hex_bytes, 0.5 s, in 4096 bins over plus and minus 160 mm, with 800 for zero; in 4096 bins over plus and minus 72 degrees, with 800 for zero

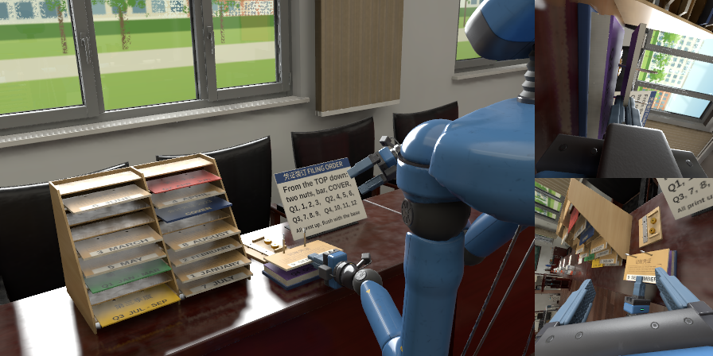R 250 478 1472, -86 51 0, 42 69 59, 94. L 112 689 1398, -55 8 83, -4 -100 7, 5. Base. Camera 1509, -1 30 95, 100 3 0

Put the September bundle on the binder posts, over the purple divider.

8008008008008008000007FB7C580783D801800D0F800800800
